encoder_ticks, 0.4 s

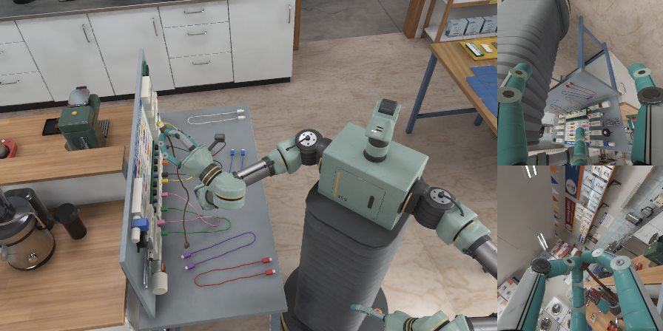R joints 76 31 -35 108 -20 -139 -117, 434 -441 730, -5 -93 37, -2 -37 -93, 6, tips 0 -5 141, 13 3 144, -14 3 144. L joints 95 71 -96 122 -88 76 52, 383 231 286, -2 -53 -85, 88 39 -27, 142, tips 0 82 147, 71 -41 147, -71 -41 147. Torso joints 482. Base. Camera 926 246 1491, -51 -43 -74, -61 79 -4
2917,2396,1651,3282,1817,467,713,6,0,-5,141,13,3,144,-14,3,144,3128,2858,957,3441,1046,2917,2640,142,0,82,147,71,-41,147,-71,-41,147,482,0,0,2048

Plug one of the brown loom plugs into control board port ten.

2918,2395,1651,3281,1816,467,714,16,0,-2,140,-23,-6,116,22,-5,116,3128,2858,957,3441,1045,2917,2640,142,0,82,147,71,-41,147,-71,-41,147,482,0,0,2048
